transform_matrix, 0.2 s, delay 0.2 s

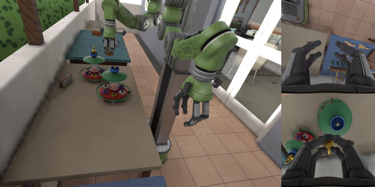R 377 91 292, 0 0 -100, 14 99 0, 0, tips 19 -3 146, 18 4 146, -18 6 146, -18 -4 146. L 133 654 284, 1 0 -100, -21 98 0, 36, tips 18 26 147, 18 -26 147, -18 -26 147, -18 26 147. Base. Camera 404 1004 611, -23 -81 -54, -97 19 13
right matrix: -0.991 0.136 0.003 0.377 0.136 0.991 -0.004 0.091 -0.003 -0.004 -1.000 0.292; gripper: 0.000; thumb: 0.019 -0.003 0.146; index: 0.018 0.004 0.146; middle: -0.018 0.006 0.146; ring: -0.018 -0.004 0.146
left matrix: -0.978 -0.207 0.005 0.133 -0.207 0.978 0.001 0.654 -0.005 0.000 -1.000 0.284; gripper: 0.036; thumb: 0.018 0.026 0.147; index: 0.018 -0.026 0.147; middle: -0.018 -0.026 0.147; ring: -0.018 0.026 0.147
base: 0.000 0.000 0.000

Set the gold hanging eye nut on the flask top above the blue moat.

right matrix: -0.991 0.136 0.002 0.385 0.136 0.991 -0.004 0.093 -0.002 -0.004 -1.000 0.281; thumb: 0.018 0.001 0.144; index: 0.018 -0.003 0.143; middle: -0.018 -0.001 0.143; ring: -0.018 0.003 0.143
left matrix: -0.978 -0.207 0.004 0.135 -0.207 0.978 0.001 0.655 -0.004 0.000 -1.000 0.283
